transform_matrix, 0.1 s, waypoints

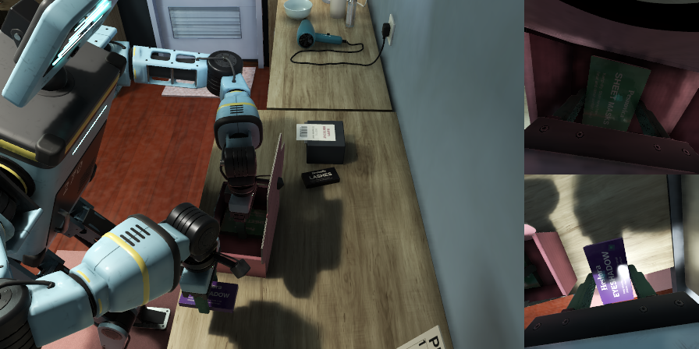R 468 -243 121, 1 0 -100, 0 -100 0, 57. L 488 35 20, 1 -1 -100, -2 -100 1, 84. Base. Camera 677 -683 914, -14 70 -70, 99 16 -3
right matrix: 1.000 0.004 0.010 0.468 0.004 -1.000 0.002 -0.243 0.010 -0.002 -1.000 0.121; gripper: 0.057
left matrix: 1.000 -0.016 0.006 0.488 -0.016 -1.000 -0.007 0.035 0.006 0.006 -1.000 0.020; gripper: 0.084
base: 0.000 0.000 0.000

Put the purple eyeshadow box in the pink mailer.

right gripper: 0.046
left matrix: 1.000 -0.016 0.007 0.488 -0.016 -1.000 -0.007 0.035 0.008 0.007 -1.000 0.019; gripper: 0.094
